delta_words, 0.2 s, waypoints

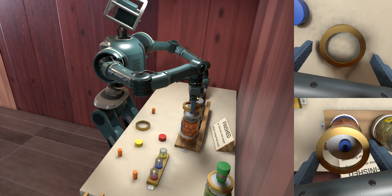R 237 562 990, -1 100 0, 11 0 99, 90. L 424 750 1536, -1 100 0, -18 0 98, 108. Base. Camera 791, 1 47 88, 100 -2 0

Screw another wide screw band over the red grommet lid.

R right 5 down 2 away 3 tipaway 0 close 9 L left 1 up 1 tipaway 0 B500500500
